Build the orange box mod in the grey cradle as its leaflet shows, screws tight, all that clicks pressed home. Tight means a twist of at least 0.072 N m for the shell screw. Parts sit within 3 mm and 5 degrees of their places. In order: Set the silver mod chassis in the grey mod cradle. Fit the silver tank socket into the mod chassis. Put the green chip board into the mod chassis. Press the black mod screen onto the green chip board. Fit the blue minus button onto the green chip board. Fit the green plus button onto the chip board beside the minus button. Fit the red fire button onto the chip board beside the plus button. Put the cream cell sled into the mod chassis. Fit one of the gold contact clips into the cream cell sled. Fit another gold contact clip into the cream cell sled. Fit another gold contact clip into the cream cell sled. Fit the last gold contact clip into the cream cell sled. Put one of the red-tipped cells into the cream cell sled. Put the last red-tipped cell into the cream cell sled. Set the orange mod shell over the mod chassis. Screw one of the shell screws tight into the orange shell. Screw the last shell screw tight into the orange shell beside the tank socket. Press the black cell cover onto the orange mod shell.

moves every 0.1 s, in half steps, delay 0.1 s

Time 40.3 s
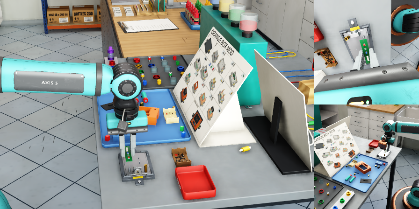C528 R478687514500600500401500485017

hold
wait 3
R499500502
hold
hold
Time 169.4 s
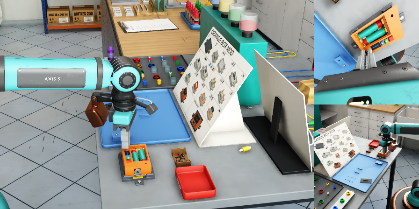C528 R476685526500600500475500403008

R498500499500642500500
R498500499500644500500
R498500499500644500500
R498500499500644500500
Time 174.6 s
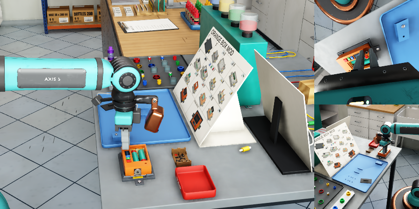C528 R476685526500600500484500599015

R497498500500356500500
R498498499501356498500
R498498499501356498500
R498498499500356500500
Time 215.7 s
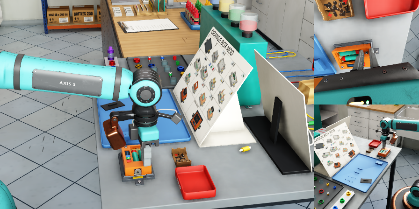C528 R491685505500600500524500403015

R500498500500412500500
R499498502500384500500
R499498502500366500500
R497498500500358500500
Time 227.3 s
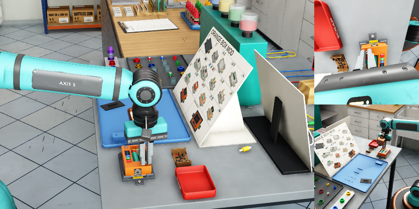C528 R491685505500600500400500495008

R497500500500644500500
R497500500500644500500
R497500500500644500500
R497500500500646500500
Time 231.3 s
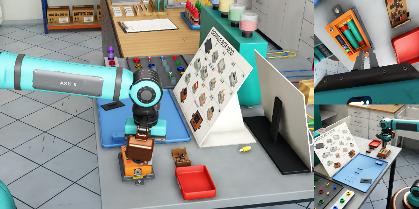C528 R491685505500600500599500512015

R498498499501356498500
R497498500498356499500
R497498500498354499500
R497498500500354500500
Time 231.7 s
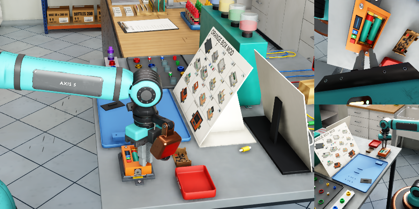C528 R491685505500600500558500582015

R498498499500356500500
R498498499501356498500
R498498499501356498500
R497498500501356498500
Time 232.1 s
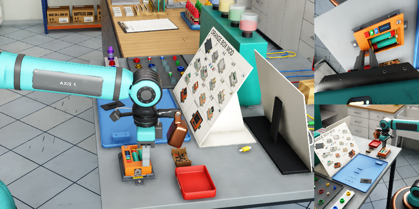C528 R491685505500600500478500597015

R498498499500356500500
R498498499500356500500
R498498499500356500500
R498498499500356500500
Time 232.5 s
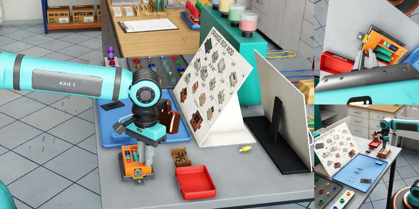C528 R491685505500600500418500558015

R497498500500354500500
R498498499500354500500
R500498500500354500500
R500498500500356500500
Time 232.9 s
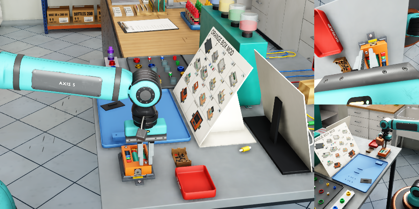C528 R491685505500600500403500477015

R499498502500356500500
R497498500500360500500
R497498500500380500500
R498498499500406500485
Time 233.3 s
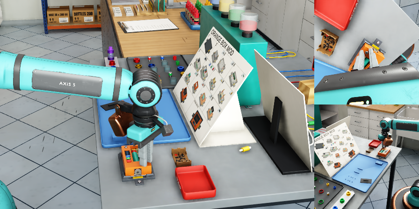C528 R491685505500600500458500409015

R500498500500442500500
hold
hold
R498496499498498499500
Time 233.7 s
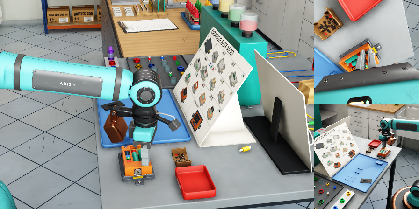C528 R491685505500600501482501402008

hold
hold
hold
R498498499500524500500
R498498499500550500500
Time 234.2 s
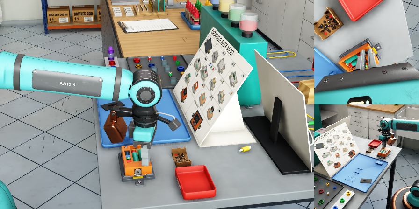C528 R491685505500600500483500402008

R498498499500588500500
R498498499500616500500
R498498499500636500500
R498498499500644500500
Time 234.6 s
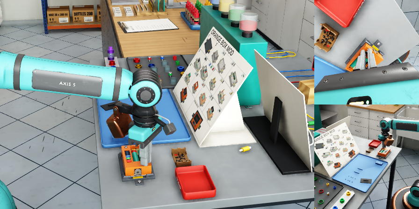C528 R491685505500600500445500417008

R498498499500646500500
R498498499500644500500
R498498499500644500500
R498498499500644500500
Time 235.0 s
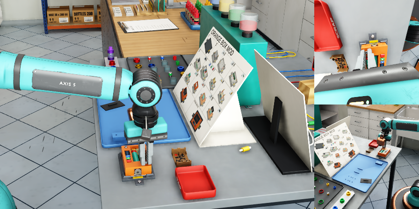C528 R491685505500600500400500495008

R497498500500646500500
R497498500500646500500
R497498500500646500500
R497498500500644500500
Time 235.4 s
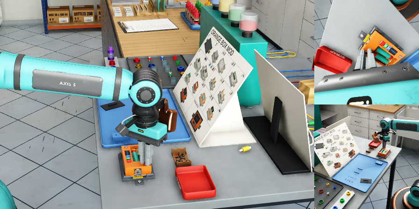C528 R491685505500600500430500571008

R497498500500644500500
R497498500500644500500
R497498500500644500500
R497498500500644500500
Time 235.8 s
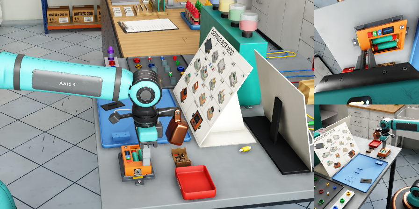C528 R491685505500600500505500600008

R497498500500644500500
R499498502500644500500
R499498502500646500500
R499498502500646500500
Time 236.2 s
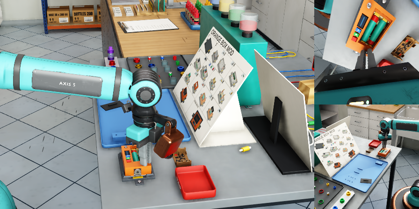C528 R491685505500600500571500571008

R500498500500644500500
R500498500500644500500
R498498499500644500500
R498498499500644500500
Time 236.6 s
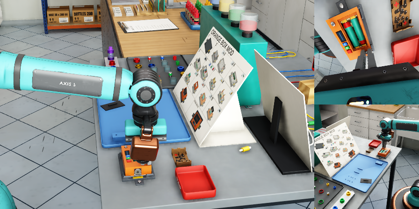C528 R491686505500600500600500495008

R498498499500644500500
R498498499500642500500
R498498499500622500500
R498498499500596500500
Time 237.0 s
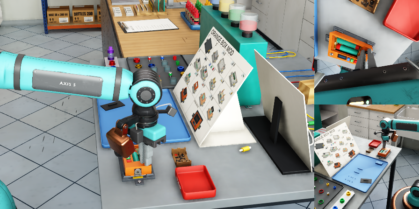C528 R491686505500600500555500417008

R500498500500558500500
hold
hold
hold
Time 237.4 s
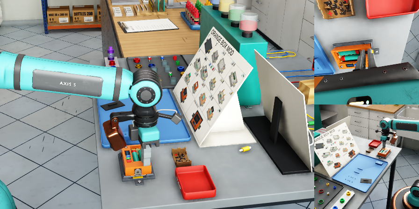C528 R491686505500600500525500403008

hold
R498498499501500498510
R498498499501500498507
hold
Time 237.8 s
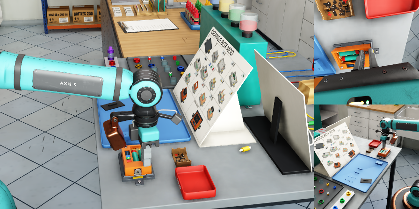C528 R491686505500600500524500403015

hold
R497498500500496500500
R499498502500476500500
R499498502500450500500
R499498502500414500500
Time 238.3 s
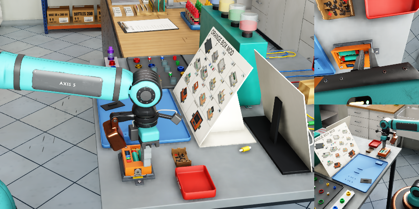C528 R491686505500600500531500405015

R497498500500384500500
R497498500500366500500
R498498499498358499500
R498498499498356499500
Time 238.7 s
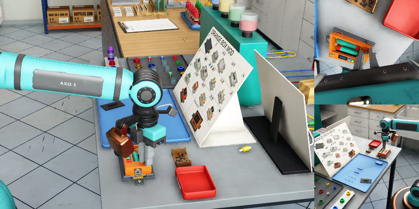C528 R491685505500600500576501435015

R497498500500356500500
R497498500500356500500
R497498500501356498500
R497498500501356498500
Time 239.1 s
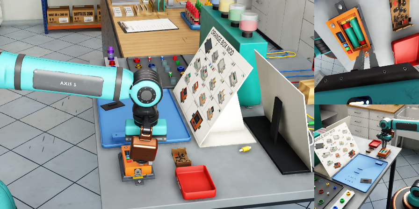C528 R491685505499600500598501522015

R497498500501356498500
R498498499500356500500
R498498499500354500500
R498496499500354500500
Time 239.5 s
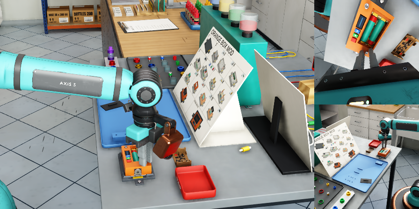C528 R491685505500600500549500587015

R497496500501356498500
R498498499501356498500
R498498499501356498500
R498498499500356500500
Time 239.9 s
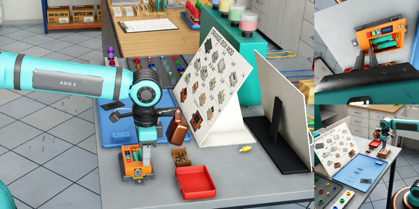C528 R491685505500600500468500595015

R498498499500356500500
R498498499500356500500
R498498499500360500500
R497498500500378500500
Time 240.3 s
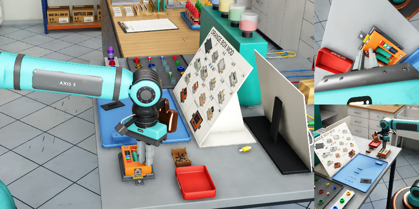C528 R491685505500600500408500540015

R497498500500404500485
R497498500500442500500
R500498500500472500500
hold
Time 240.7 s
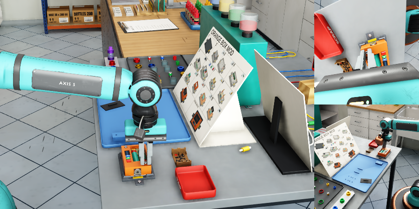C528 R491685505500600500400500491008

hold
hold
hold
hold
R497498500500524500500
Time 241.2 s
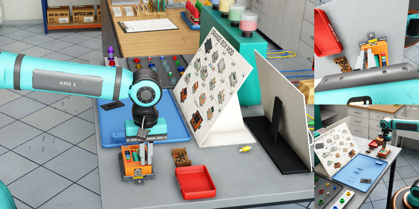C528 R491685505500600500401500487007

R497498500500550500500
R497498500500588500500
R497498500500616500500
R497498500501634498500
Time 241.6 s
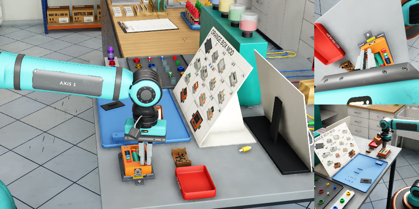C528 R491685505500600500404500528007

R497498500501642498500
R497498500500644500500
R497498500500644500500
R497498500500644500500
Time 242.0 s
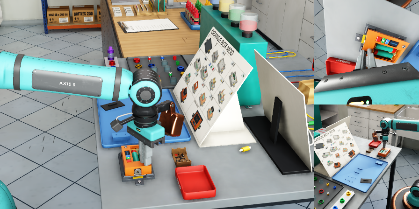C528 R491685505500600500455500589007

R498498499500644500500
R500498500500644500500
R500498500500644500500
R500498500500644500500
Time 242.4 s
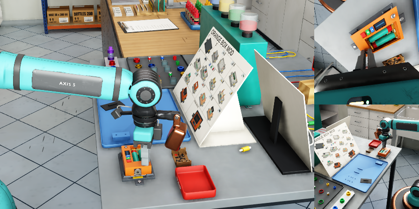C528 R491685505500600500526500596007

R500498500499644502500
R497500500499646502500
R497500500499646502500
R497500500500646500500
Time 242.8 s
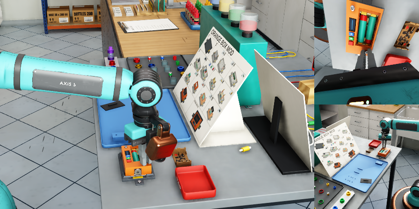C528 R491685505500600500593500536007

R500500500500644500500
R500500500500644500500
R500500500500644500500
R500500500500646500500
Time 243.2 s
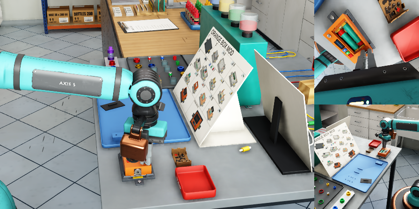C528 R491685505500600500589500455008

R500500500500642500500
R498500499500622500500
R498500499500596500500
R498500499500558500500
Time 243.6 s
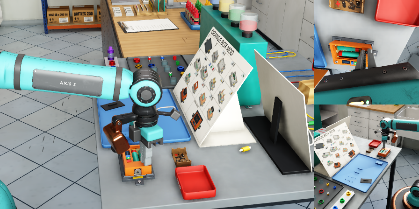C528 R491685505500600500537500407007

R498500499500530500500
hold
hold
hold
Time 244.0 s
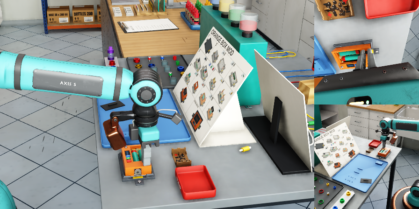C528 R491685505500600500524500403007

R498500499500498500510
R498498499500498500508
hold
hold
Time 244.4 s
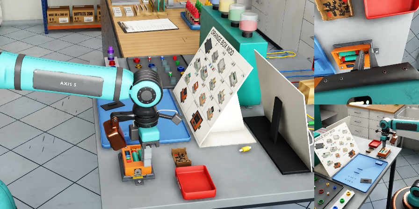C528 R491685505500600500524500403015

hold
hold
R495478509500494500500
R493460519500482500500
R485458542501462498500
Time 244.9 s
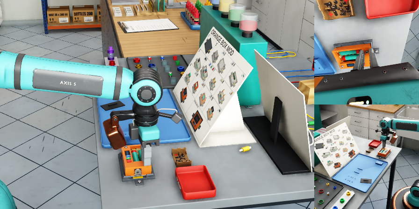C528 R491683506500600500528500404015

R480472563500442500500
R476486580500428500500
R473494588500422500500
R472496589501418498500
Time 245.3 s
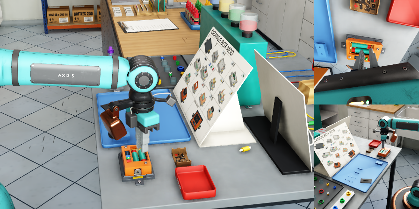C528 R488679516500600499556500417015

R472498589503418500500
R472498589502418501500
R473500590502418501500
R473498590500418500500
